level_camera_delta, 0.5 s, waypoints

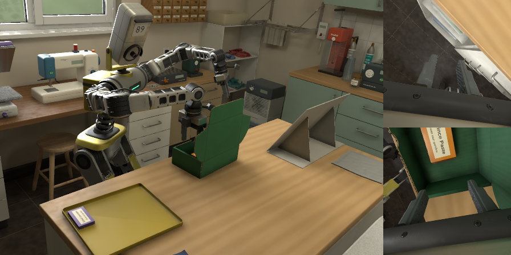R 50 629 1303, 3 100 3, 73 0 -69, 70. L 235 584 1798, 33 94 -9, -27 0 -96, 34. Base. Camera 756, 3 40 92, 100 -8 0

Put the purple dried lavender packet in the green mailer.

R389503379499501501506 L500500500 B500500500
